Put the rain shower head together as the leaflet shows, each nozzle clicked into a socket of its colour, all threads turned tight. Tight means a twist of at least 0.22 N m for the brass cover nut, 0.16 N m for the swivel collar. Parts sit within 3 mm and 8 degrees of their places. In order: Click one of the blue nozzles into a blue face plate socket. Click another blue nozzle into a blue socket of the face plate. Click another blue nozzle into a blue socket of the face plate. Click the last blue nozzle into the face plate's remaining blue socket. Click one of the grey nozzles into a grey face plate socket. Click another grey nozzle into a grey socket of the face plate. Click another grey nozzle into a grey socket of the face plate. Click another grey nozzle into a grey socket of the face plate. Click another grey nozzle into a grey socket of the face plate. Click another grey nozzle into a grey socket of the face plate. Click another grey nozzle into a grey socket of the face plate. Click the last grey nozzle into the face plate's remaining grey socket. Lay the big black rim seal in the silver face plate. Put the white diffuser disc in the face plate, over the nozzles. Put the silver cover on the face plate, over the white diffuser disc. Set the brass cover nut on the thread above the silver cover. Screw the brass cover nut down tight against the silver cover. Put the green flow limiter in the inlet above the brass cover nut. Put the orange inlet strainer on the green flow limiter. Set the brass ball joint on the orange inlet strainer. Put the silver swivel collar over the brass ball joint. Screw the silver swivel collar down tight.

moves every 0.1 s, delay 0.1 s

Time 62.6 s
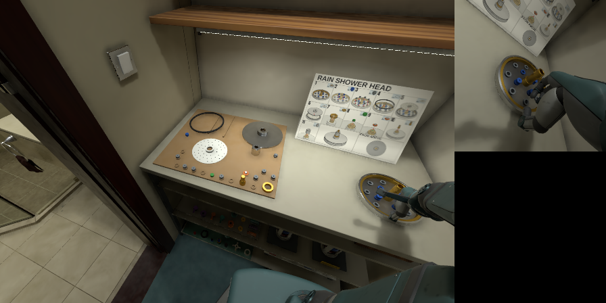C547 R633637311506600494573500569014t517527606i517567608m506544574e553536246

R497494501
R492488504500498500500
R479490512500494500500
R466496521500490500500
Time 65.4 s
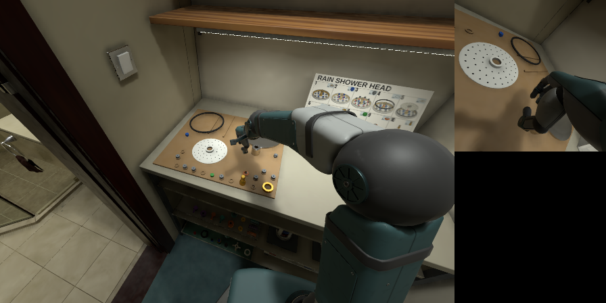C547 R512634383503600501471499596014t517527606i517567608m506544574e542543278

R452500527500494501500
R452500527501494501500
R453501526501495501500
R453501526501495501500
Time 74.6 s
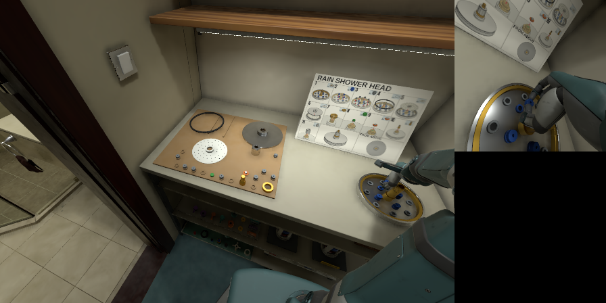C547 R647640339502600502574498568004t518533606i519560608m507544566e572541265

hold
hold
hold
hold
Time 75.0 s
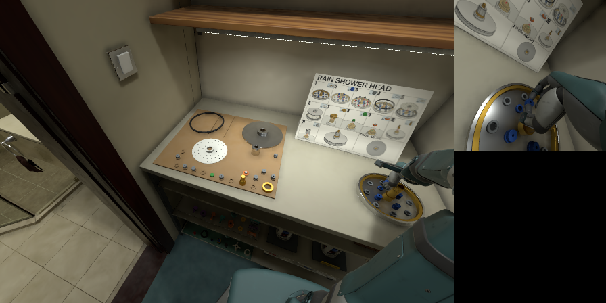C547 R647640339502600502574497568004t518533606i519560608m507544567e572541265

hold
hold
hold
hold
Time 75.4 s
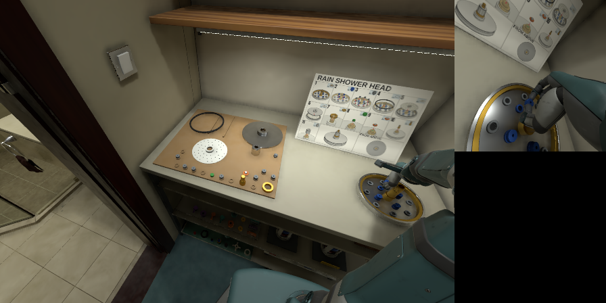C547 R647640339502600502574497568004t518533606i519560608m507544567e572541265

hold
R500506500
R499511500
R499512500
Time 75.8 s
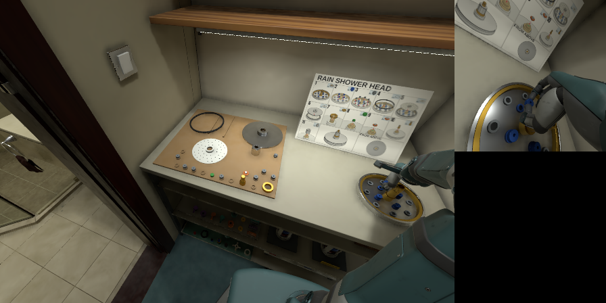C547 R647641339502600502574497568004t518533606i519560608m507544567e573541265

R500510500
R500506500
hold
hold
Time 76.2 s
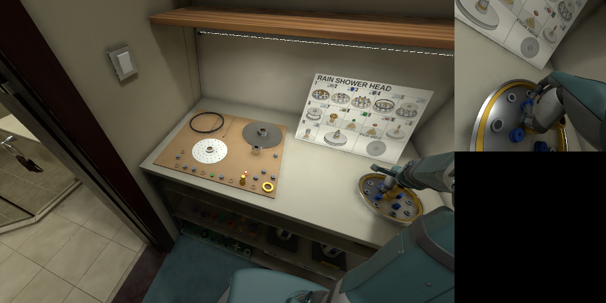C547 R647645339502600502574497568004t518533606i519560608m507544567e574542266

Ri500497499
Rt500501500i500499500
Rt500499500i500501500
Rt500496501i500503500
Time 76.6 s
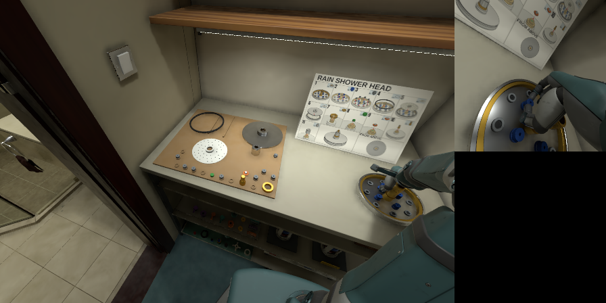C547 R647645339502600502574497568005t518533606i518560609m507544567e574542266

Rt500496500i500504500
Ri500503500
Rt500500499i500503499m500500503
Ri499501499m500500505
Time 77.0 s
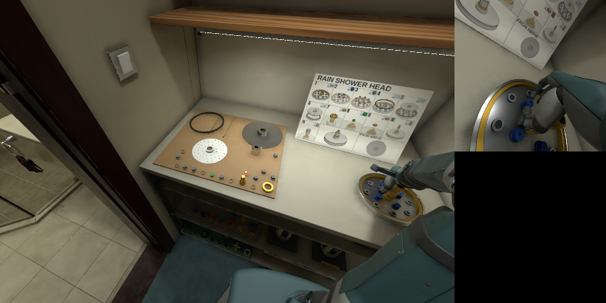C547 R647645339502600502574497568011t518529606i518564609m507544568e574542266

Rm500500505
R500496500
R500493500m500500502
R500492499
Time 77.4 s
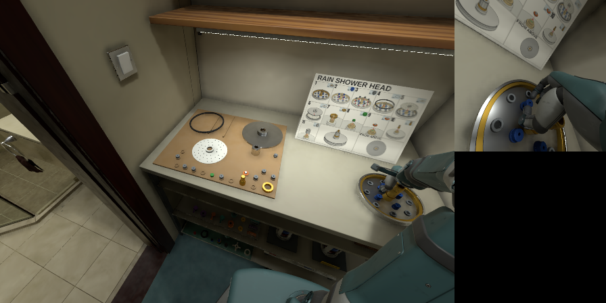C547 R647644339502600502574497568010t518529606i518565608m507544573e574542266

R501494498
R501496498
hold
R500500500
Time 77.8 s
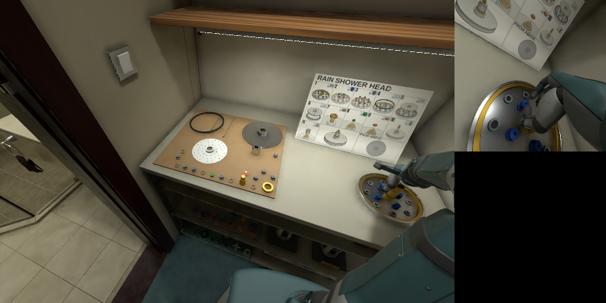C547 R647642338502600502574497568010t518529606i518565608m507544574e573541265

hold
Rt500505500i501495500
hold
Ri501495500
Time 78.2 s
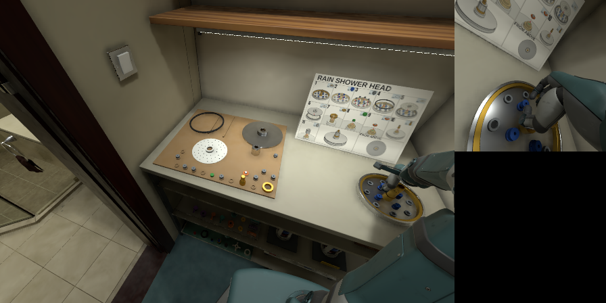C547 R647642338502600502574497568005t518533606i518561608m507544574e573541265

Ri500495500
Ri500495500
Rt500501500i500495500
Rt500502501i501495500
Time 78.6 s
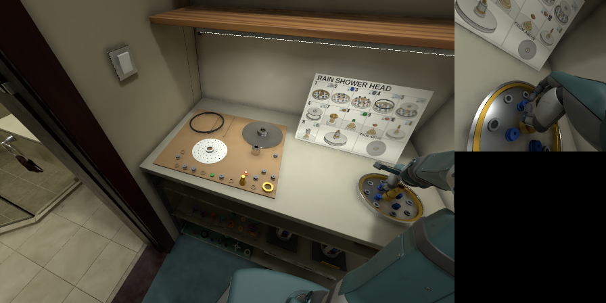C547 R647642338502600502574497568000t518535606i519556608m507544574e573541265

Rt500503501i501495500
Rt500504500
hold
Rt500504500
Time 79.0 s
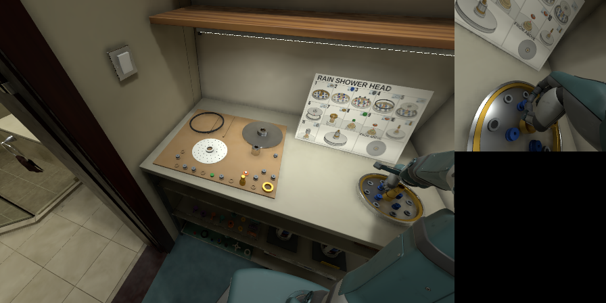C547 R647642338502600502574497568000t518538607i520551608m507544574e573541265

R500503500t500504500
R499505500t500505500
R500506500t500502498i500497498m500500499
R500507500t500502497i500496497m500500498
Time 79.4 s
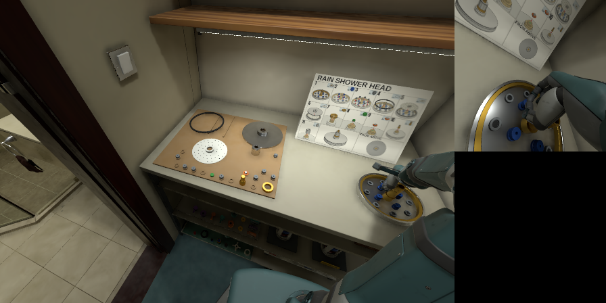C547 R647643338502600502574497568000t517541607i519552608m507544574e573542265

R500510499t501505496i501493496m500500497
R499513498t501507496i501493496m500500497
R499516498m500500497
R499517498m500500497
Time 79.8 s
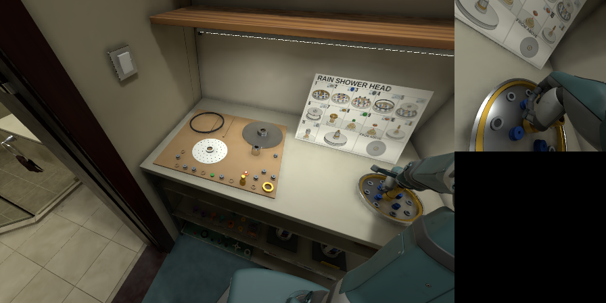C547 R647645338503600502574496567000t517540605i519551606m507544570e574542266

R499517498t501507498m500500497
Rm500500497
Ri501493499m500500497
hold
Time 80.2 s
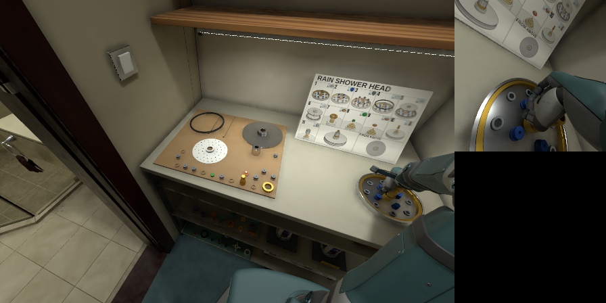C547 R647645339503600503574496567000t517540604i520551605m507544567e575542267

R499515498i501494499m500500498
R499508498t501502500i500499500m500500501
R497500499t500493503i498509502m500499505
R484492501499497501500t500487502i498515502m499501507
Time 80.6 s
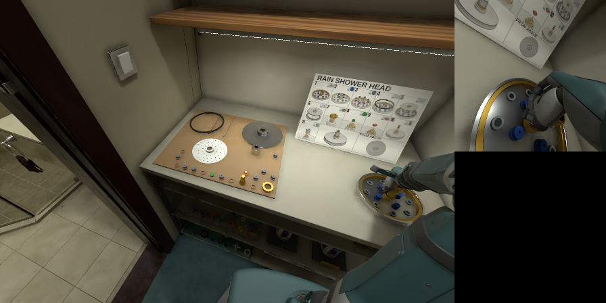C547 R646645338502600502574497567000t517540605i519553606m507544567e573542266

R469486502500494500500t500487502i498515502m499500507
R456487504500492500500
R449493506500491500500t500497500i499503500m500500502
R446496507500489500500m500500501
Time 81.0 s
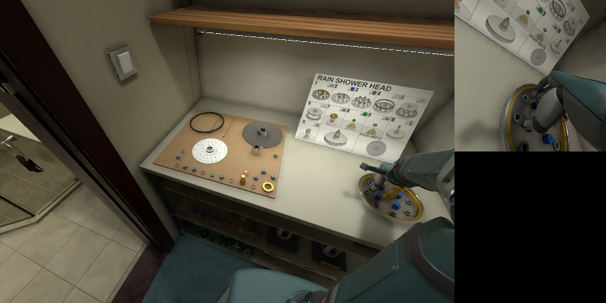C547 R629640339502600502566497575013t517527607i517567608m506544574e564538260

R445496507500489501500
R444496507500488501500
R443497508499488501500
R443497508500487501500
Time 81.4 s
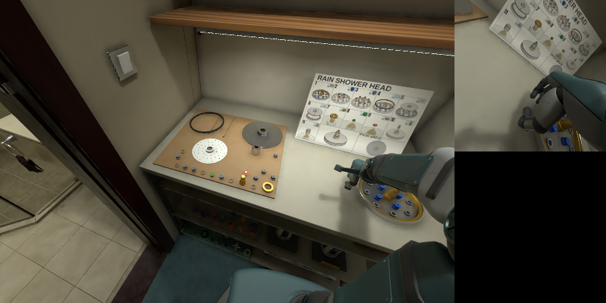C547 R609639341502600502554497584013t517527607i517567608m506544574e557537254

R443497508500487501500
R443496508500486501500
R442496509500485501500
R442497508500485501500
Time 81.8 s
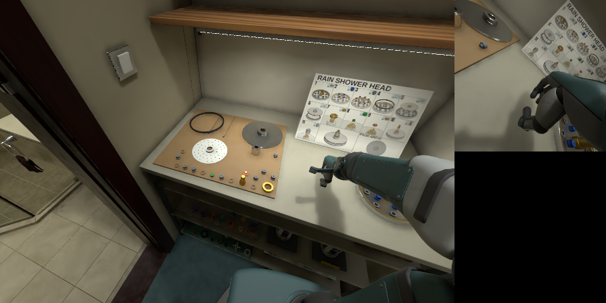C547 R583637344502600502533497594013t517527607i517567608m506544574e551536246

R442496508500485501500
R442496508500485501500
R441496508500485501500
R441497507500485501500
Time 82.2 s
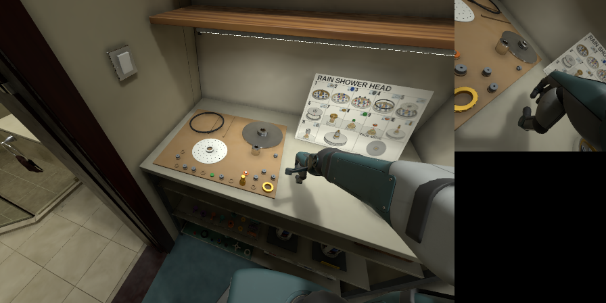C547 R560636347501600502512498599013t517527607i517567608m506544574e551536243

R441497507500485501500
R445496507500486501500
R452497506500488501500
R466501503500492501500
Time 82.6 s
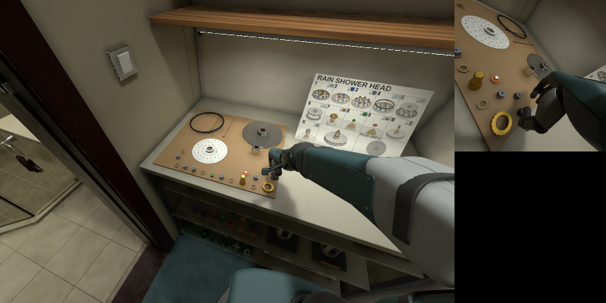C547 R541634349500600502493498600013t517527607i517567608m506544574e551536244

R479504502500495501500
R489503501
hold
R498500500
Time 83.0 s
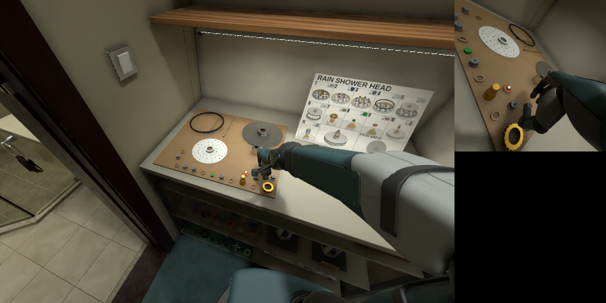C547 R534635350500600502487498599013t517527607i517567608m506544574e551536247

hold
hold
hold
hold
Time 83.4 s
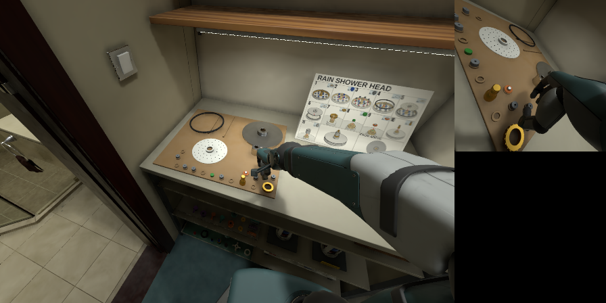C547 R533636350500600502487498599013t517527607i517567608m506544574e551536247

hold
hold
R496505500500499500500
R492511499499498500500
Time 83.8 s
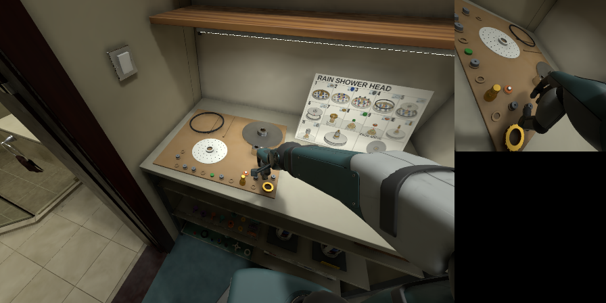C547 R533636350500600502487498599013t517527607i517567608m506544574e551536247

R491517499499497500500
R492520499500497500500
R495518499
R498514499
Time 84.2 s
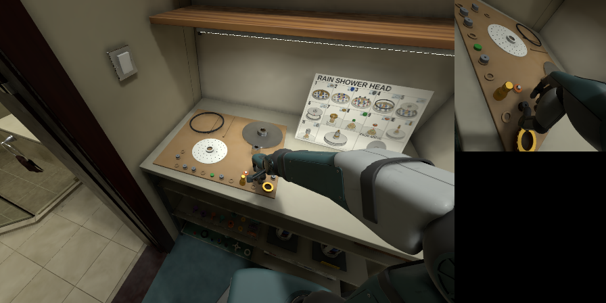C547 R530644349500600501483499599013t517527607i517567608m506544574e550537253

hold
R500502500
hold
hold
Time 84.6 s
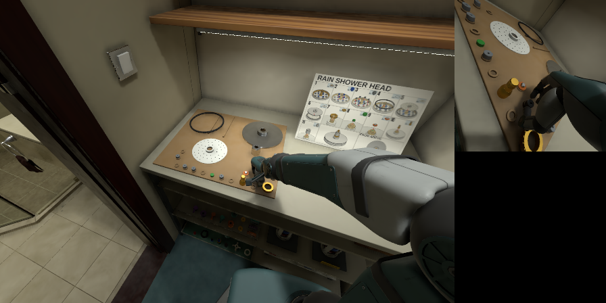C547 R529646349500600501483499599013t517527607i517567608m506544574e549537255

Rt500505500i500495500
hold
Ri500495500
Ri501495500
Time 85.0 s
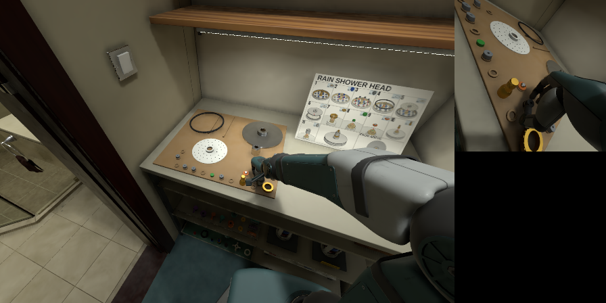C547 R529646349500600501483499599007t517531607i518564608m506544574e549537254

Ri501495500
Rt500501500i501495500
Rt500499499i500499499
Rt501502498i500498498m500500497
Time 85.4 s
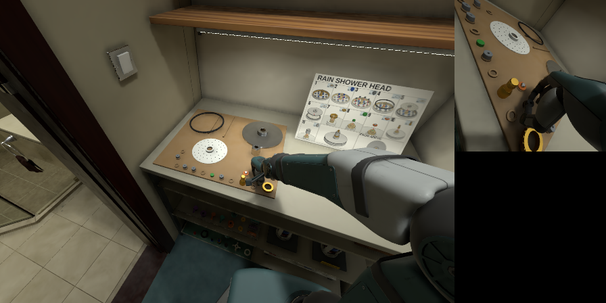C547 R529646349500600501483498599005t517532607i518559609m506544574e549537254

hold
Rt501504499i501496499m500500497
Rt500503499m500500497
Rm500500497
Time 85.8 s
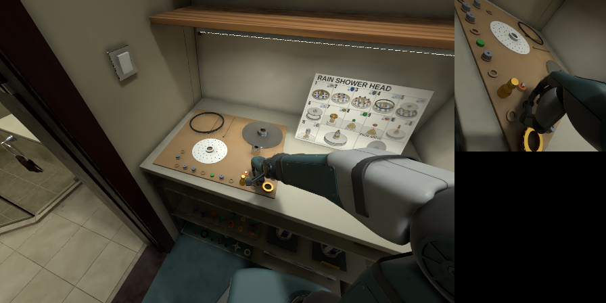C547 R529646349500600501483499599004t518532606i519559608m506544570e549537254

Rm500500497
R500499500i500496498m500500497
R500494500
R500488500500500500500m500500497
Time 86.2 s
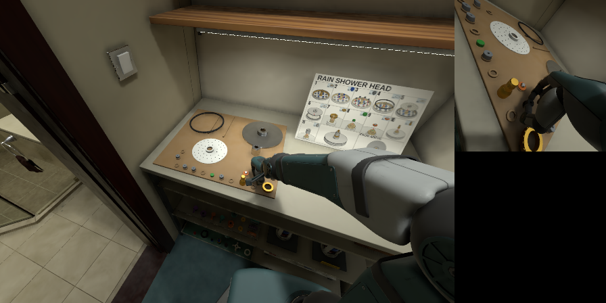C547 R529645349500600501483499599004t518533607i518559608m506544567e550537254

R503484499
R508484497500502500500
R524488491500506500500
R540494485500511500500
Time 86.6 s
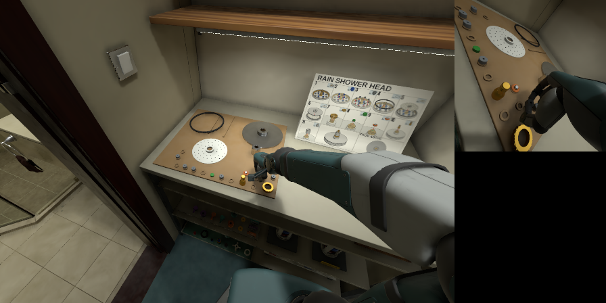C547 R532639348500600502485498599004t518533607i518559608m506544564e550536249

R549498481500514500500
R553500480500515500500
R555500480500516499500
R556500480499516499500
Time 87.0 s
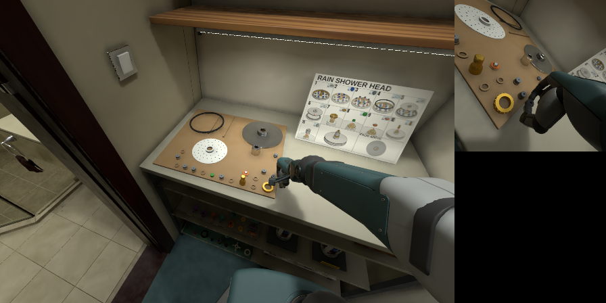C547 R555638340500600502509498600004t518533607i518559608m506544564e550537236

R556500480499517499500
R557500480500518499500
R557500479500518499500
R557500478500518499500
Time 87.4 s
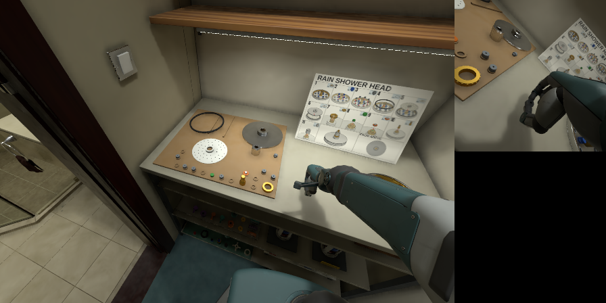C547 R574638332500600502531498595004t518533607i518559608m506544564e548537233

R557500478499518499500
R557500478499518499500
R557499479500517499500
R557499479500517499500
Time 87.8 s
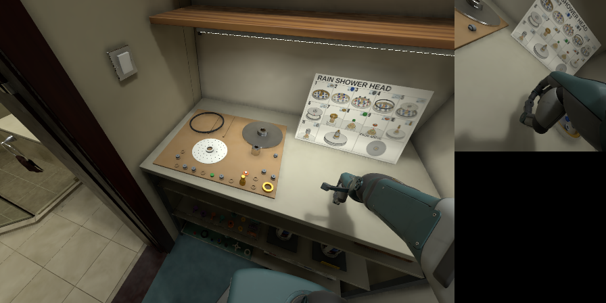C547 R597638324500600502555498584004t518533607i518559608m506544564e545537234

R558500480500516499500
R558500482499515499500
R558500484499514499500
R558500487500513499500
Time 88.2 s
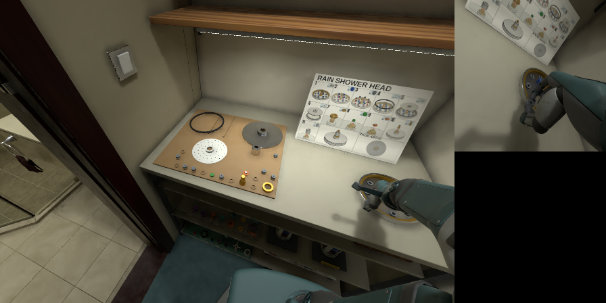C547 R623637317501600501574499567004t518533607i518559608m506544564e550536244

R559500491500511499500
R558500493500509499500
R554500495500508499500
R546501496500506499500
